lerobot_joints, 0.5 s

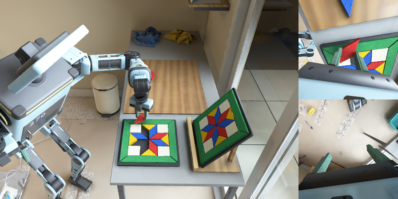R joints 149 72 -77 129 -57 113 -103, 332 -317 251, 0 0 -100, 20 98 0, 110. L joints 107 55 -69 111 85 -101 -29, 487 285 60, -1 0 -100, 99 13 -1, 39. Torso joints 329. Base. Camera 977 -474 988, -38 64 -67, 86 51 0
{"right_j1.pos": 148.8, "right_j2.pos": 71.7, "right_j3.pos": -77.1, "right_j4.pos": 129.2, "right_j5.pos": -57.5, "right_j6.pos": 112.5, "right_j7.pos": -103.4, "right_grip.pos": 100, "left_j1.pos": 106.8, "left_j2.pos": 55.4, "left_j3.pos": -69.1, "left_j4.pos": 111.0, "left_j5.pos": 84.8, "left_j6.pos": -100.8, "left_j7.pos": -29.0, "left_grip.pos": 35, "t1.pos": 328.7, "forward.pos": 0.0, "left.pos": 0.0, "turn_left.pos": 0.0}

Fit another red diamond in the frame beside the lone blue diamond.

{"right_j1.pos": 148.8, "right_j2.pos": 71.7, "right_j3.pos": -77.1, "right_j4.pos": 129.2, "right_j5.pos": -57.5, "right_j6.pos": 112.5, "right_j7.pos": -103.4, "right_grip.pos": 100, "left_j1.pos": 110.6, "left_j2.pos": 36.2, "left_j3.pos": -73.4, "left_j4.pos": 97.7, "left_j5.pos": 81.9, "left_j6.pos": -101.0, "left_j7.pos": -40.9, "left_grip.pos": 30, "t1.pos": 328.7, "forward.pos": 0.1, "left.pos": 0.2, "turn_left.pos": 0.0}
